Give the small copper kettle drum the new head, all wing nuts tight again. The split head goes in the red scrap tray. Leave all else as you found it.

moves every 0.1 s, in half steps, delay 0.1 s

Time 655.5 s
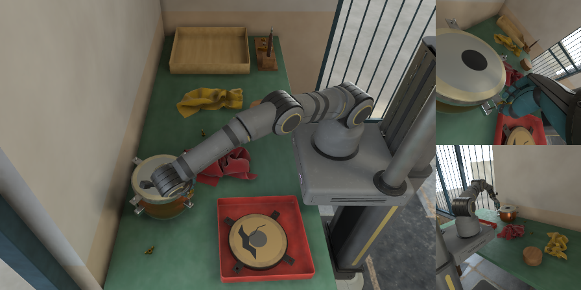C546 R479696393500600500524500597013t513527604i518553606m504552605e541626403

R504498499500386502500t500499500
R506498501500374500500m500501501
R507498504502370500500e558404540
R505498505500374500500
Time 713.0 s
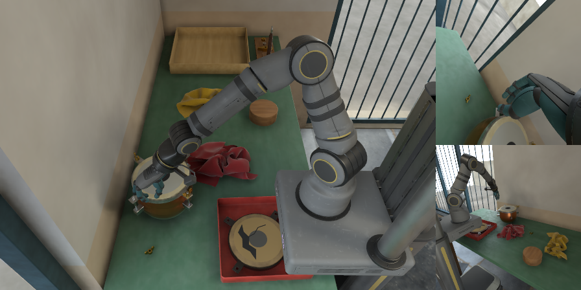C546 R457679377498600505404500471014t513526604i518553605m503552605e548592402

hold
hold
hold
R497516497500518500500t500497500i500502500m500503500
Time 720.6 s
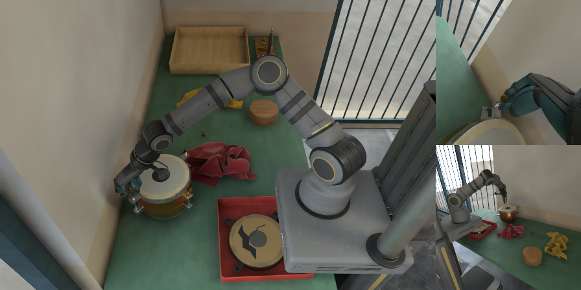C546 R439693388500600500405500467006t513530604i518548605m503549605e532616422

hold
R502504500
R500506502
R500508500
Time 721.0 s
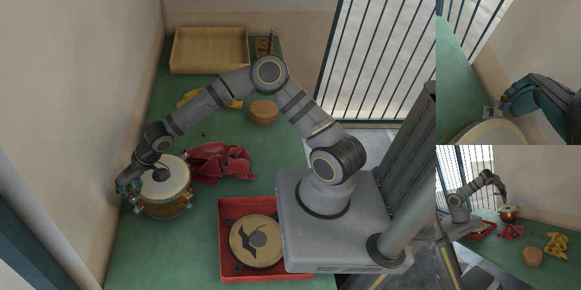C546 R440693388500600500405500467006t513530604i518548605m503549605e533616422

R500508500
R500506500
hold
hold
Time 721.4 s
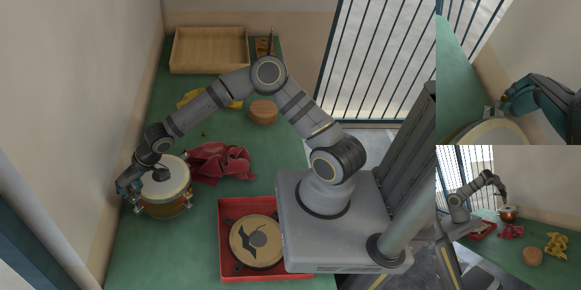C546 R440694388500600500405500467006t513530604i518548605m503549605e532616421

R496502501
R494498501
R496496499
R499496496
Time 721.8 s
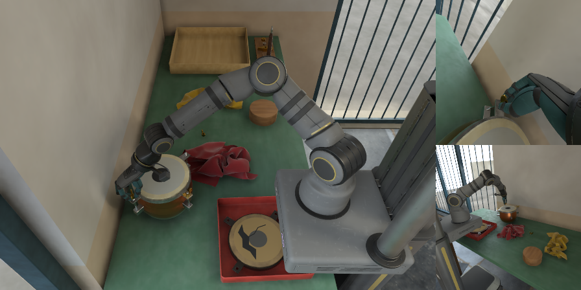C546 R439695388500600500405500467006t513530604i518548605m503549605e532617421

R501498496
R503500497
R506500499
hold
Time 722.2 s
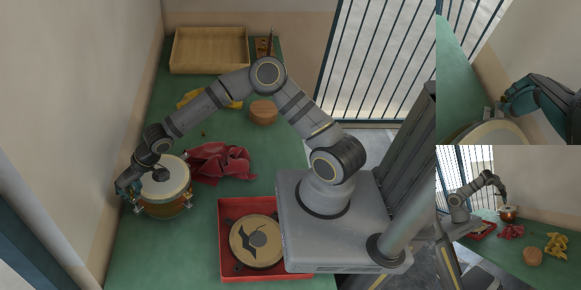C546 R440695387500600500405500467006t513530604i518548605m503549605e532616421

R506498501
R505500503t500508498i500496499m501494497
R505500505t500509498
R503500507t501509497i500495498
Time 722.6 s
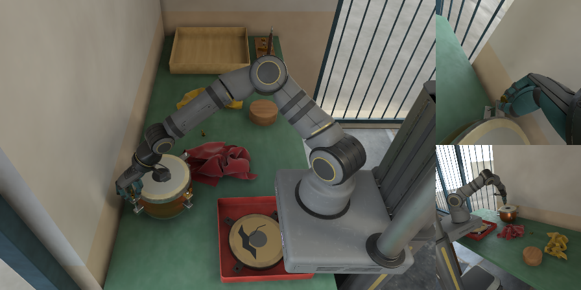C546 R440695388500600500405500467006t513530604i518548605m503550605e532616421

R498500508i499494498m500492497
R496500507
R495500505
R495500503500500500500
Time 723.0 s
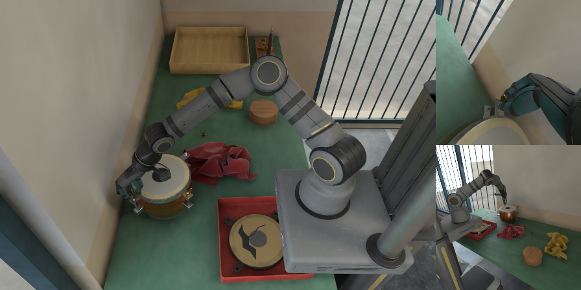C546 R440695388500600500406500467005t514530604i518548605m503549605e532617422

R496500501
R496500499
R500500500t498510497i500496498m501495497
R502502500
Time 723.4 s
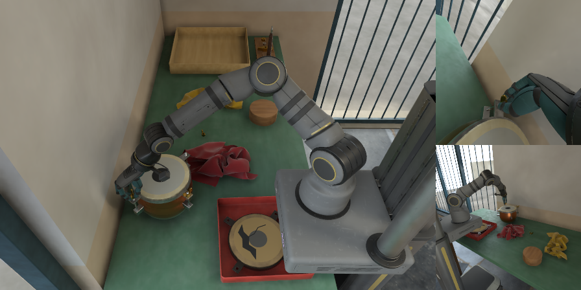C546 R439695388500600500406500467005t514529604i517547605m503547605e532617421

R504502501
Rt498507498i500498500m500496498
Rt499507498
hold
